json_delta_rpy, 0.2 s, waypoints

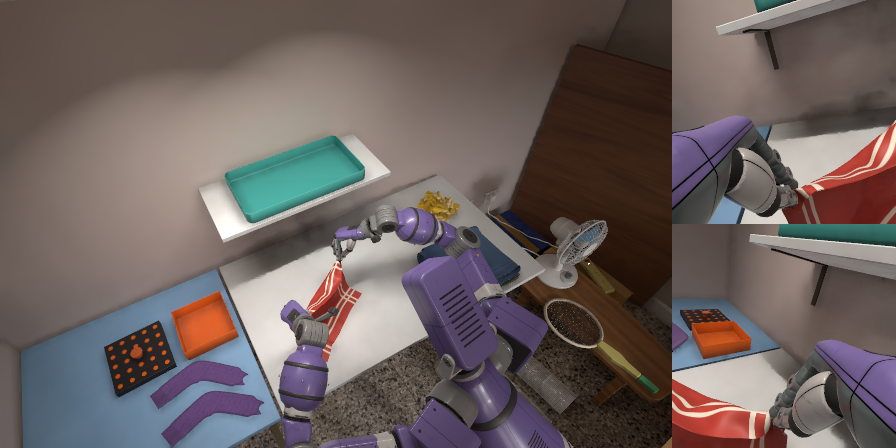R 642 -91 217, 2 39 -92, 94 29 15, 0, tips 13 42 124, 21 46 124, 5 51 126, -12 47 122. L 584 147 205, 15 -34 -93, -99 -3 -15, 0, tips 15 -39 125, 22 -50 126, 4 -47 125, -13 -47 122. Base. Camera 50 536 1329, 47 -49 -74, -75 -66 -3

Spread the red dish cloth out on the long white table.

{"right": {"position": {"x": 17.5, "y": 3.5, "z": -14.0}, "rotation": {"roll": 0.7, "pitch": -2.2, "yaw": -0.3}, "thumb": {"thumb_x": 7.5, "thumb_y": 38.0, "thumb_z": -22.0}, "index": {"index_x": -3.1, "index_y": -20.6, "index_z": -11.6}, "middle": {"middle_x": -0.1, "middle_y": -13.0, "middle_z": -6.9}, "ring": {"ring_x": 0.0, "ring_y": 1.2, "ring_z": -0.1}}, "left": {"position": {"x": 16.9, "y": 4.3, "z": -14.0}, "rotation": {"roll": 0.4, "pitch": -1.1, "yaw": 0.2}, "thumb": {"thumb_x": 5.4, "thumb_y": -39.7, "thumb_z": -22.5}, "index": {"index_x": -4.0, "index_y": 24.4, "index_z": -12.6}, "middle": {"middle_x": 1.0, "middle_y": 11.4, "middle_z": -6.2}}, "base": {"forward": -0.5, "left": -0.3, "turn_left": 0.0}}
